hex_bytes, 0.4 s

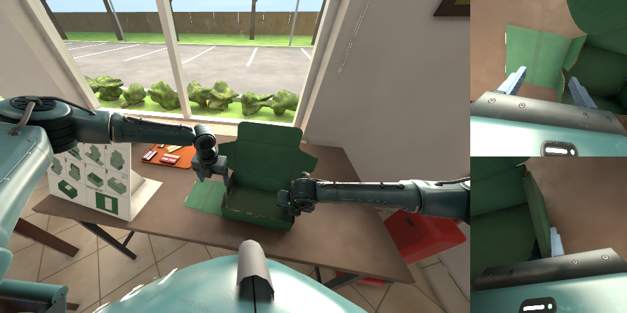R 207 550 322, 8 94 33, 97 0 -23, 10. L -79 463 381, 5 100 7, 97 -3 -23, 85. Base. Head 5 42. Camera 569, 0 67 75, 100 0 0

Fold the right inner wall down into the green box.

804808807800800800EC57AC4F0A1B7C47537F0000800800800800800
